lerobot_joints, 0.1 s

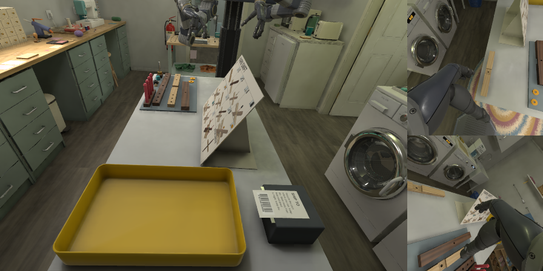R joints 33 61 -15 78 54 -93 -48, 609 -286 1079, 36 -1 -93, 64 73 24, 96, tips 15 -12 123, 23 106 124, 6 106 125, -10 40 66, -21 39 60. L joints 24 103 -70 96 83 -96 117, 468 18 1110, -5 -51 -86, -78 -52 35, 96, tips 15 12 123, 21 -106 124, 4 -106 125, -13 -107 122, -28 -104 102. Torso joints 547. Base. Camera 1756 -301 1276, -81 7 -58, 4 100 6
{"right_j1.pos": 33.2, "right_j2.pos": 61.4, "right_j3.pos": -14.6, "right_j4.pos": 77.7, "right_j5.pos": 53.5, "right_j6.pos": -92.7, "right_j7.pos": -47.9, "right_grip.pos": 100, "right_thumb_x.pos": 15.0, "right_thumb_y.pos": -12.3, "right_thumb_z.pos": 123.0, "right_index_x.pos": 23.2, "right_index_y.pos": 105.5, "right_index_z.pos": 124.3, "right_middle_x.pos": 6.1, "right_middle_y.pos": 106.3, "right_middle_z.pos": 125.3, "right_ring_x.pos": -9.7, "right_ring_y.pos": 39.7, "right_ring_z.pos": 66.2, "right_little_x.pos": -21.5, "right_little_y.pos": 38.9, "right_little_z.pos": 59.9, "left_j1.pos": 24.1, "left_j2.pos": 103.1, "left_j3.pos": -69.8, "left_j4.pos": 95.7, "left_j5.pos": 82.8, "left_j6.pos": -96.2, "left_j7.pos": 116.5, "left_grip.pos": 100, "left_thumb_x.pos": 15.0, "left_thumb_y.pos": 12.0, "left_thumb_z.pos": 123.1, "left_index_x.pos": 21.1, "left_index_y.pos": -105.7, "left_index_z.pos": 124.2, "left_middle_x.pos": 4.0, "left_middle_y.pos": -106.2, "left_middle_z.pos": 125.3, "left_ring_x.pos": -12.6, "left_ring_y.pos": -106.9, "left_ring_z.pos": 121.6, "left_little_x.pos": -28.2, "left_little_y.pos": -104.4, "left_little_z.pos": 102.2, "t1.pos": 547.1, "forward.pos": 0.0, "left.pos": 0.0, "turn_left.pos": 0.0}

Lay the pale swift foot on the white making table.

{"right_j1.pos": 22.7, "right_j2.pos": 59.5, "right_j3.pos": -9.5, "right_j4.pos": 74.0, "right_j5.pos": 48.5, "right_j6.pos": -91.4, "right_j7.pos": -55.1, "right_grip.pos": 100, "right_thumb_x.pos": 14.9, "right_thumb_y.pos": -12.0, "right_thumb_z.pos": 123.1, "right_index_x.pos": 23.1, "right_index_y.pos": 105.6, "right_index_z.pos": 124.3, "right_middle_x.pos": 5.9, "right_middle_y.pos": 106.3, "right_middle_z.pos": 125.3, "right_ring_x.pos": -9.8, "right_ring_y.pos": 39.8, "right_ring_z.pos": 66.1, "right_little_x.pos": -21.3, "right_little_y.pos": 38.9, "right_little_z.pos": 59.9, "left_j1.pos": 24.0, "left_j2.pos": 103.1, "left_j3.pos": -69.8, "left_j4.pos": 95.9, "left_j5.pos": 82.8, "left_j6.pos": -96.2, "left_j7.pos": 116.8, "left_grip.pos": 100, "left_thumb_x.pos": 15.0, "left_thumb_y.pos": 12.0, "left_thumb_z.pos": 123.1, "left_index_x.pos": 21.1, "left_index_y.pos": -105.7, "left_index_z.pos": 124.2, "left_middle_x.pos": 4.0, "left_middle_y.pos": -106.2, "left_middle_z.pos": 125.3, "left_ring_x.pos": -12.6, "left_ring_y.pos": -106.9, "left_ring_z.pos": 121.6, "left_little_x.pos": -28.2, "left_little_y.pos": -104.4, "left_little_z.pos": 102.2, "t1.pos": 548.0, "forward.pos": 0.0, "left.pos": 0.0, "turn_left.pos": 0.0}
